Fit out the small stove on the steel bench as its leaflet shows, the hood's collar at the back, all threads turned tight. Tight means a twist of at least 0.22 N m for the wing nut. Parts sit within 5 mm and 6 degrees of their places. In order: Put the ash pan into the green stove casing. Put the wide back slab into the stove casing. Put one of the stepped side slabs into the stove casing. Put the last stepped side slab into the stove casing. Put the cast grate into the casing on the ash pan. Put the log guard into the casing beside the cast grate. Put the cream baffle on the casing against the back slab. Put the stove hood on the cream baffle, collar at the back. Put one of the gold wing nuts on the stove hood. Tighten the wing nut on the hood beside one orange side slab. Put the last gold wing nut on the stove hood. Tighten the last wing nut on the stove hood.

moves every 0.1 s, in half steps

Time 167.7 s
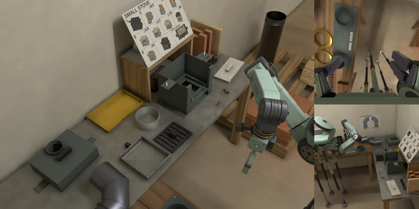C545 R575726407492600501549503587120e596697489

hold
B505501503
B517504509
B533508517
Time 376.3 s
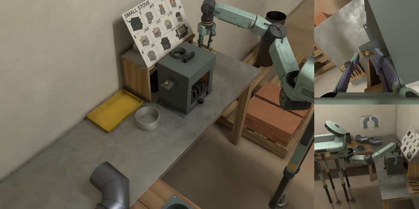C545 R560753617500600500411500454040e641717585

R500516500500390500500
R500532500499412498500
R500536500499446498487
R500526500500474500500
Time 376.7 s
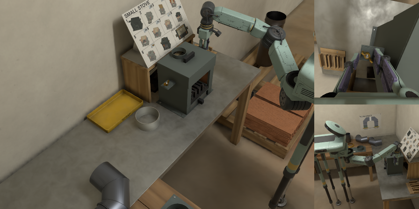C545 R560758617501600499449500414039e641722586

R500510500501494502472
R500502500
hold
hold
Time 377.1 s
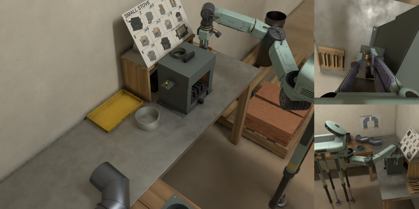C545 R560759617500600500450500414016e642722586

hold
hold
R501500502500514500500
R501500502500538500500
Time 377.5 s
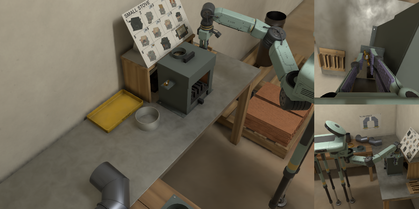C545 R560759617500600500444500417016e642722586

R501500502500570500500
R501500502500600500500
R503500500502618499500
R503500500500622497500
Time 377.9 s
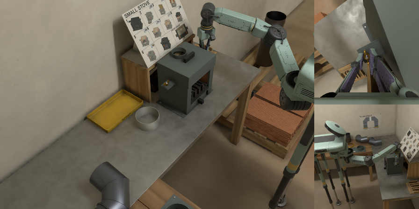C545 R560759617500600500403500475016e642721586

R503500500500624500500
R503500500500624500500
R503500500500626500500
R503500500500626500500
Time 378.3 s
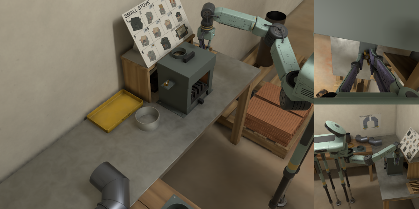C545 R560759617500600500420500560015e643718585

R503500500500624500500
R503500500500626497500
R501500502500626497500
R501500502502626499500
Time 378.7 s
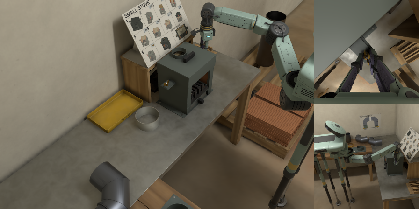C545 R560759617500600500497500600015e643714584

R501500502502626499500
R501500502500624500500
R501500502500624500500e500474490
R501500502502626499500e498484494
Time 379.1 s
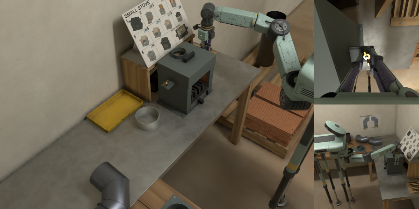C545 R560759616500600500576501565015e643710582

R501500502500624497500e496496498
R501500502500626497500
R501500502502628499500e500500500
R501500502502624499500
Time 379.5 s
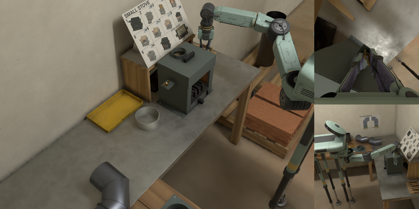C545 R560759617500600500598500481015e643709582

R501500502500626500500e499496498
R501500502500626500500e500506503
R501500502500626500500
R501500502500626500500
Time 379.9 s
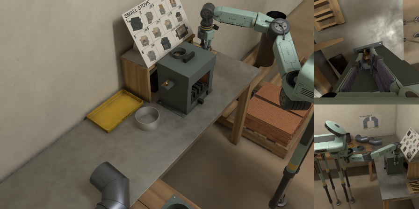C545 R560759617500600500546500411015e643709582

R501500502500610500500
R501500502500586497500
R501500502499556498500
R501500502500526500500
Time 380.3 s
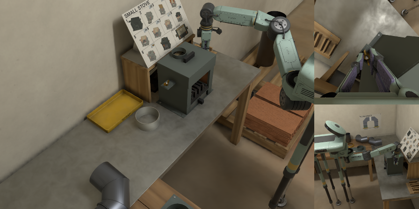C545 R560760617500600499493499400015e642706580

hold
hold
R501500502500500500514
hold
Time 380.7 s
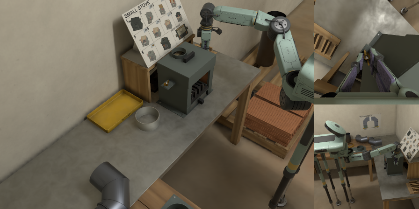C545 R560759617500600500492500400018e642705580

hold
hold
hold
hold
R500498500500496500510
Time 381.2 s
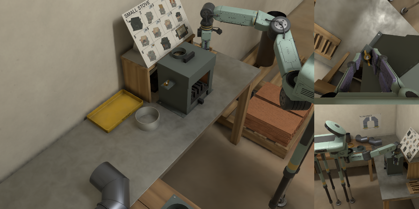C545 R560760617500600500492500400030e642705580

R500484500500478500500
R500468500500454500500
R499466498500428500500
R499474498500406500500
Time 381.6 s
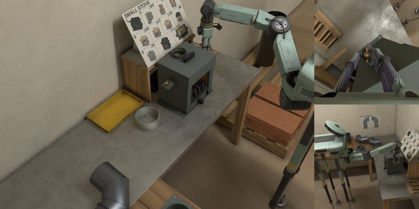C545 R560754617500600500523500403040e642705580

R500488500500396500500
R500496500500394500500
R500500500500394500500
R499500498500392500500
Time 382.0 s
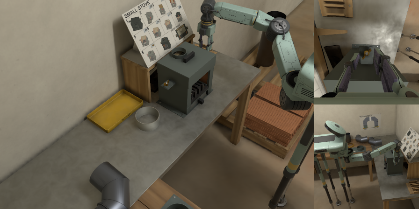C545 R560753617500600500584500445040e642708581

R502500499500392500500
R502502499500392500500
R501502502500392500500
R500500500500390500500
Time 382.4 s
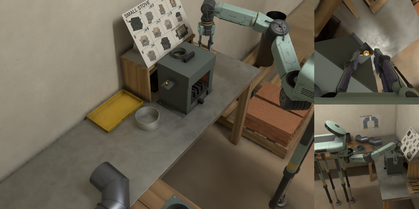C545 R560753617500600500598500521040e642711583

R500502500500394500500
R500508497500394500500
R502524499500416500500
R500538500500438500487
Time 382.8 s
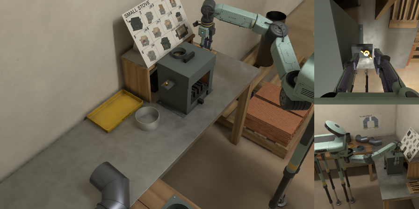C545 R561755616500600500560500580040e642715584

R501532502500466500500
R500516500499488498461
R500504500
hold
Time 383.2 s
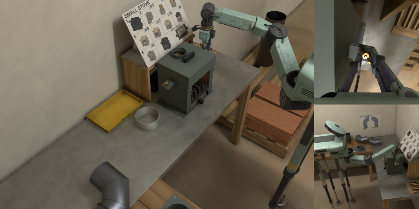C545 R561759617501600500548500588021e643718585

hold
hold
hold
R498500501501504502500
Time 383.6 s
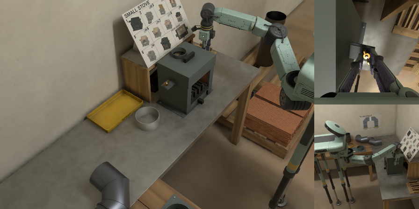C545 R561759616501600500548500588016e643718585

R498500501501522502500e501506502
R498500501500546500500
R498500501500574500500
R500500503500598500500
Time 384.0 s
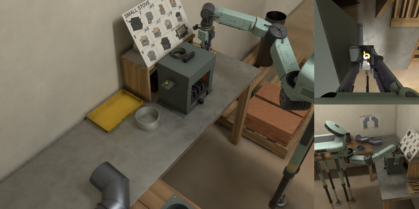C545 R561759616501600500572500569016e643718585

R500500503500608500500
R500500503502612499500
R500500503502610499500
R500502503502612499500
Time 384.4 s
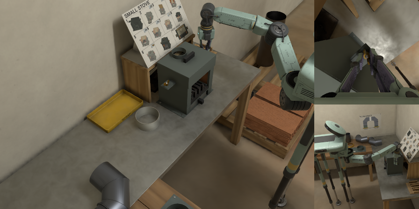C545 R560759616500600499600500500016e643715584

R501500504502612499500
R501500504502608499500
R501500504502590499500
R502500503502568499500
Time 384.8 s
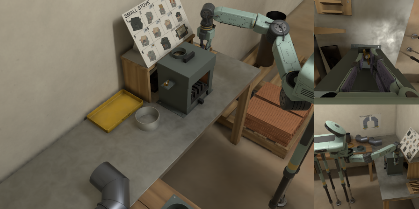C545 R560760616500600499574500433016e643711583

R502500503502554499500
R502500503502544499500
R502500503500526497500
R502500503500512497500
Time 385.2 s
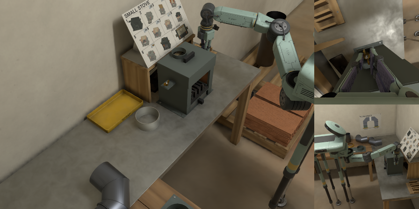C545 R560760616499600500553500415016e643710582

hold
hold
R502500503502504499511
hold
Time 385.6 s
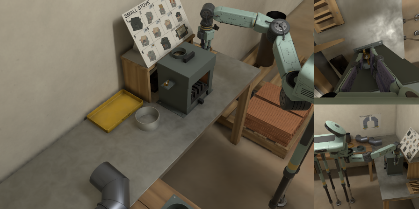C545 R560760617500600500552500415018e643710582

hold
R500500500
hold
hold
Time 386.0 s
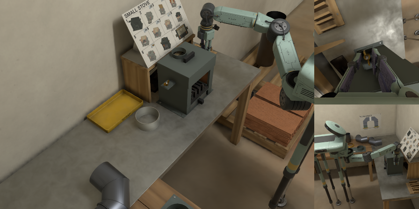C545 R560760617500600500551500414027e643709582

R500490500
R500476500
R499458498498498501500
R500450497498496501500
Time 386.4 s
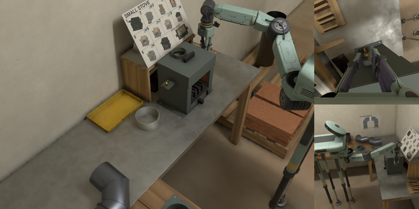C545 R560753617500600500552500414027e642708581

R510458493
R522474489500498500533
R542484479
R560486466e569490496
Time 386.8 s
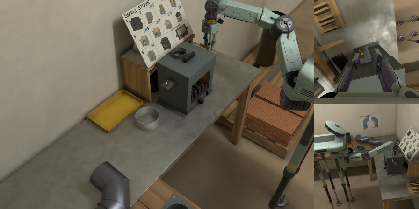C545 R566748613500600500553500415037e647704580

R577482456e589508499
R586480452e592510494
R586482454e588500485
R574484458e575492480
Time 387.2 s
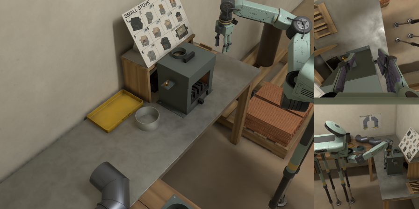C545 R583744604499600500553501415060e665704578

R552490469
R531494482
R516498491
hold
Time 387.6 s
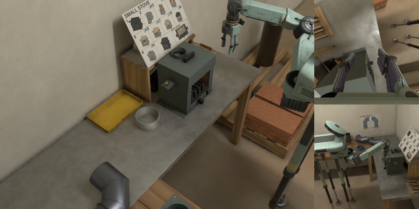C545 R589743600499600500553500415060e673703575

R500500500
hold
hold
hold
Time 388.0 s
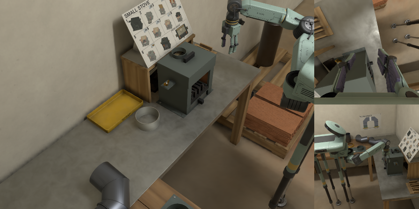C545 R589743600500600499553500415060e673703575

hold
hold
hold
hold
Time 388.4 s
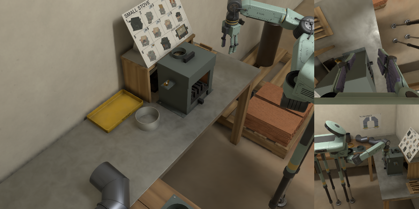C545 R589743600500600499553500415060e673703575

hold
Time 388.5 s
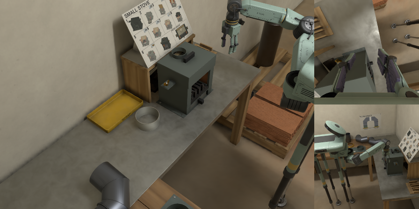C545 R589743600500600499553500415060e673703575

hold
hold
hold
hold
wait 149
done
